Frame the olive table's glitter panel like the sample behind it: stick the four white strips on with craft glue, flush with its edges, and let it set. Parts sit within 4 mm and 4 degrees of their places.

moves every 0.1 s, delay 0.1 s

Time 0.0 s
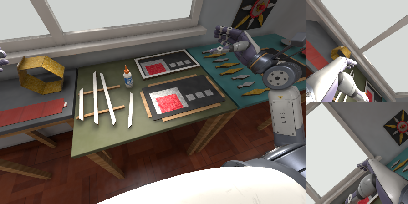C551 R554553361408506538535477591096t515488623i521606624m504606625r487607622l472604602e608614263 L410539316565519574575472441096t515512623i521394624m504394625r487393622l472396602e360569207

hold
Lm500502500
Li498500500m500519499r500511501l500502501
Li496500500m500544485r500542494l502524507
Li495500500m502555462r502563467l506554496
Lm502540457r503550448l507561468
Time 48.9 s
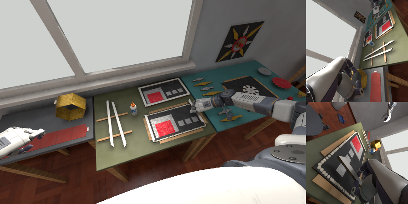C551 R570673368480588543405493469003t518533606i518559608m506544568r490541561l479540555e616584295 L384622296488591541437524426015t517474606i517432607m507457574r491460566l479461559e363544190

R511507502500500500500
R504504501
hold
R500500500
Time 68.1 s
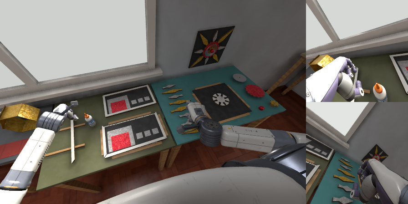C552 R544640342499591542496458590015t517526606i517568608m507543574r490541566l479539559e624587275 L385653347507594533577516438015t517474606i517432607m507457574r491460566l479461559e393620232

L488519491503470493500
L489519488503470494500
L492520486503470494500
L493520483503470495500
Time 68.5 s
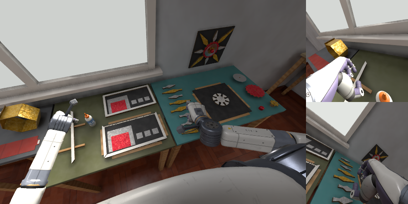C551 R544640342499591542496458590015t517526606i517568608m507543574r490541566l479539559e624587275 L380660343501592539596510474015t517474606i517432607m507457574r491460566l479461559e403626234

L495521479503470496500
L496521477503470497500e525511502
L498521475502471498500
L499518477502474499500
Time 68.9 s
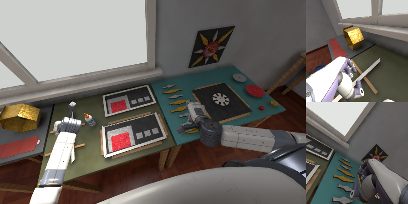C551 R544639342499591542496458590015t517526606i517568608m507543574r490541566l479539559e624587275 L378668335490590541599505514015t517474606i517432607m507457574r491460566l479461559e414631235

L501515480502478499500
L501511485501483500500e511503502
L501508489500488500500e503500502
L500504494500494500500e498499501
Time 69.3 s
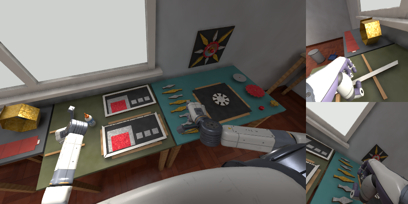C551 R544639342499591542496458590015t517526606i517568608m507543574r490541566l479539559e624587275 L378673328480590539593504537015t517474606i517432607m507457574r491460566l479461559e418632236

L500502498
hold
hold
hold
L499506503
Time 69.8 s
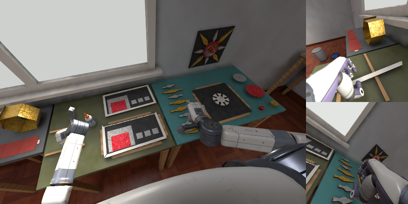C551 R544639342499591542496458590015t517526606i517568608m507543574r490541566l479539559e624587275 L378673328480590539592504539015t517474606i517432607m507457574r491460566l479461559e418632236

L498511505
L497516508
L497517509t501495500i501505500
L497514507
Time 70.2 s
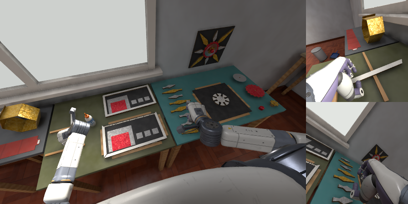C551 R544639342499591542496458590015t517526606i517568608m507543574r490541566l479539559e624587275 L377678330480590539592504539014t517474606i517433608m507457574r491460566l479461559e419632238

L498510504i500505500
Lt500498500i500505500
Li501505500
L500500500t500498500i501505500
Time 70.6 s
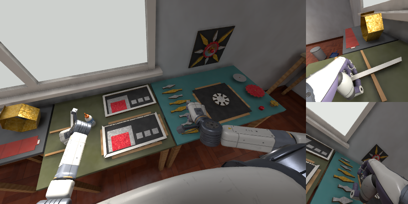C551 R544639342499591542496458590015t517526606i517568608m507543574r490541566l479539559e624587275 L376681331480590539592504538006t518469606i518440608m507457574r491460566l479461559e419632240

Lt500497500i501505500
Lt500499499i500501499r500500499
Lm500500497r500500498l500500498
Li500501498r500500497
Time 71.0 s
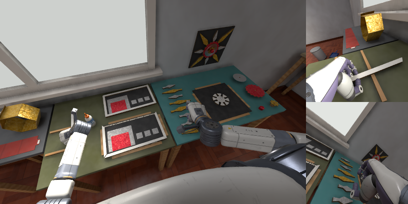C551 R544639342499591542496458590015t517526606i517568608m507543574r490541566l479539559e624587275 L376681331480590539592504538005t518469606i519441608m507457574r491460565l479461559e419632240

Lt500497499i500503499m500500497r500500497l500500497
Lm500500497
Lr499499498l500499498
hold
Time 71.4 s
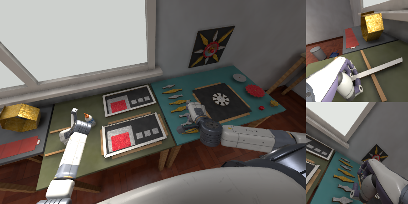C551 R544639342499591542496458590015t517526606i517568608m507543574r490541566l479539559e624587275 L376681331480590539592504538004t518467606i518441608m507456569r490460562l479460556e419632240

L500499500
L500496500
L501489501500501500500
L505481502500503500500
L510471503500506500500
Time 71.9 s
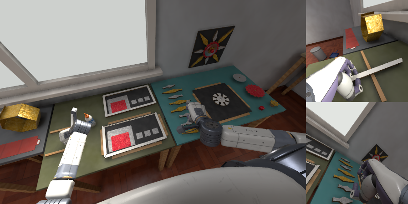C552 R544639342499591542496458590015t517526606i517568608m507543574r490541566l479539559e624587275 L377678332480590539593504538004t518467606i518441608m507457569r490459562l478460555e419632239

L516462504500509500500e494500493
L522453506500513500500e492499493
L528448508500516500500e491498495
L533449510500519500500
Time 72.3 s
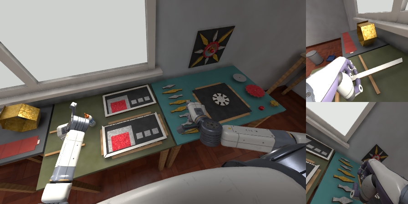C551 R544639342499591542496458590015t517526606i517568608m507543574r490541566l479539559e624587275 L384663333485590542597504525004t518467606i518441608m507457569r490459562l478460555e417631237

L537455512500521500500
L540467513500524500500
L542479513500525500500
L545493513499527500500e494499497
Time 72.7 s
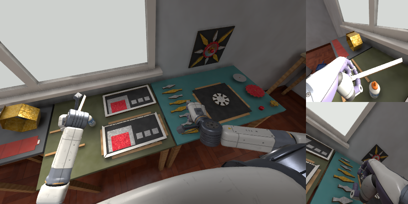C551 R544640342499591542496458590015t517526606i517568608m507543574r490541566l479539559e624587275 L398647338498590544600504497004t518467606i518441608m507457569r490459562l478460555e415631237

L547504514500527499500e494499497
L548513515500528499500e495499497
L549519516500528499500e497499498
L549524516500528500500
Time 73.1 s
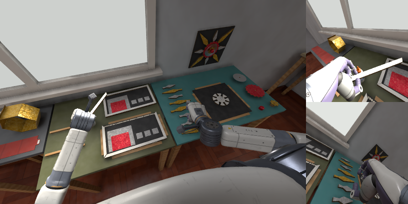C551 R544639342499591542496458590015t517526606i517568608m507543574r490541566l479539559e624587275 L417649343514590541592504461004t518467606i518441608m507457569r490459562l478460555e413631236

L548527516500528500500
L549529516500529499500
L549529516500529499500
L548528516500528499500e497495516
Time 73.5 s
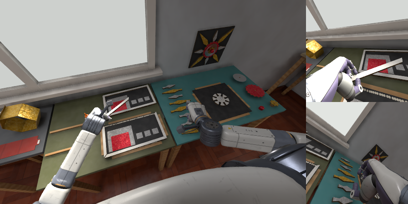C551 R544639342499591542496458590015t517526606i517568608m507543574r490541566l479539559e624587275 L437659349528590533571503430004t518467606i518441608m507457569r490459562l478460555e413630238

L547528516500527499500e498493520
L542526515500525499500e499493522
L537523513500521499500e502493522
L528517510500516500500
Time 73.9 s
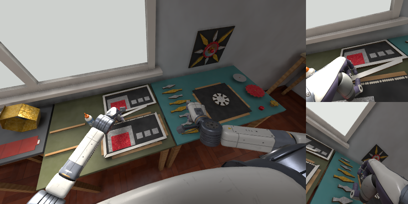C552 R544639342499591542496458590015t517526606i517568608m507543574r490541566l479539559e624587275 L454670354538590520543502410004t518467606i518441608m507457569r490459562l478460555e413627246

L519512507500510500500
L509507504500506500500
L504503502
hold
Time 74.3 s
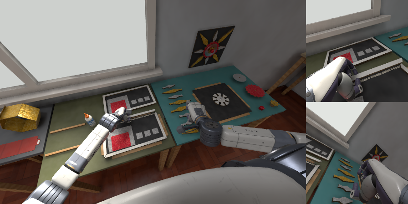C552 R544640342499591542496458590015t517526606i517568608m507543574r490541566l479539559e624587275 L461674356540590515531502405004t518467606i518441608m507457569r490459562l478460555e414626250

hold
hold
L499505500502500499500
L498509501503500499500
L498512501
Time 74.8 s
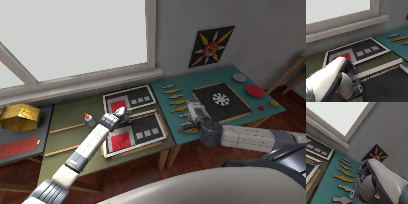C552 R544640342499591542496458590015t517526606i517568608m507543574r490541566l479539559e624587275 L461675356541590516531503405004t518467606i518441608m507457569r490459562l478460555e414627249

L499511501
L500510500
L500509500
L500507499
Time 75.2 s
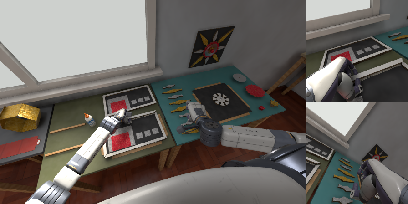C552 R544640342499591542496458590015t517526606i517568608m507543574r490541566l479539559e624587275 L461679357541590518531505405004t518467606i518441608m507457569r490459562l478460555e415627249

L501506497
L501505497
L500504499
Lt500499500i501504498m500500499r500499499
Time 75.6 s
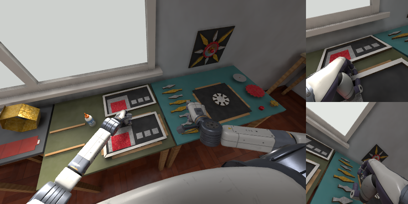C551 R544639342499591542496458590015t517526606i517568608m507543574r490541566l479539559e624587275 L461681356541590518531505405004t518467606i518441608m507457569r490459562l478460555e416628248

L500501500
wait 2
Li500502499
Lt499500500i499500500
Lt500502500i500498500
Lt500504501i500497500
Lt500503501
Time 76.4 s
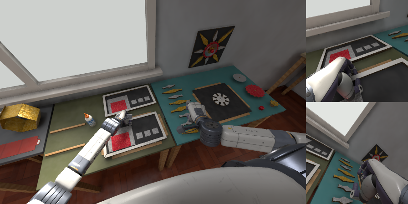C551 R544640342499591542496458590015t517526606i517568608m507543574r490541566l479539559e624587275 L461682356541590518531505405005t518468606i518440608m507457568r490459561l478460555e416628249

Lt500502501
L500499500t499508502i499494500m500500502r500500502l500500501
L500497500t499509502m500500504l500501502
L498491498t498509500m500500504r500500502l501501503
